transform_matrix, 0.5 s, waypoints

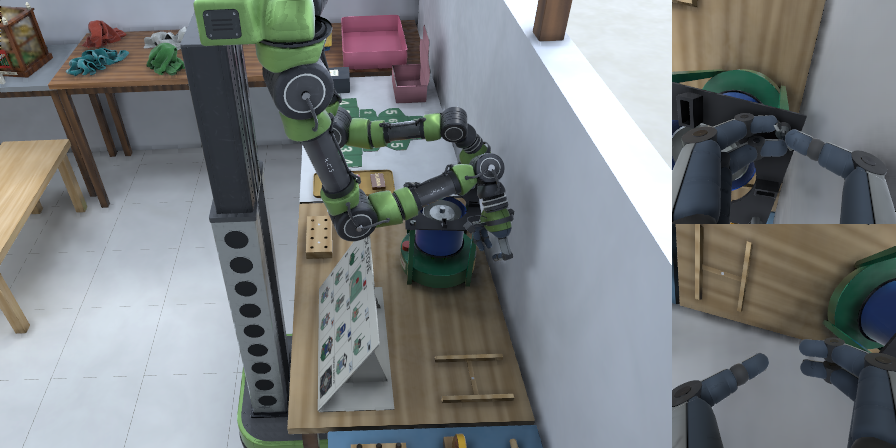R 536 -170 262, 0 0 -100, -37 93 0, 30, tips 0 -24 129, 12 23 131, -12 23 131. L 550 145 242, 1 0 -100, 100 7 1, 2, tips 0 10 126, 12 -15 132, -12 -3 127. Base. Camera 156 -1270 1327, -1 76 -65, 100 -2 -4
right matrix: -0.929 -0.371 -0.002 0.536 -0.371 0.929 -0.001 -0.170 0.002 0.000 -1.000 0.262; gripper: 0.030; thumb: 0.000 -0.024 0.129; index: 0.012 0.023 0.131; middle: -0.012 0.023 0.131
left matrix: -0.069 0.998 0.011 0.550 0.998 0.069 0.005 0.145 0.004 0.011 -1.000 0.242; gripper: 0.002; thumb: 0.000 0.010 0.126; index: 0.012 -0.015 0.132; middle: -0.012 -0.003 0.127
base: 0.000 0.000 0.000

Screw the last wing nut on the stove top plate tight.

right matrix: -0.929 -0.371 -0.002 0.536 -0.371 0.929 -0.001 -0.170 0.003 0.000 -1.000 0.262; index: 0.012 0.024 0.130; middle: -0.012 0.024 0.131
left matrix: -0.201 0.980 0.009 0.551 0.980 0.201 0.005 0.146 0.004 0.009 -1.000 0.240; gripper: 0.008; thumb: 0.000 0.014 0.127; index: 0.012 -0.018 0.132; middle: -0.012 -0.007 0.127
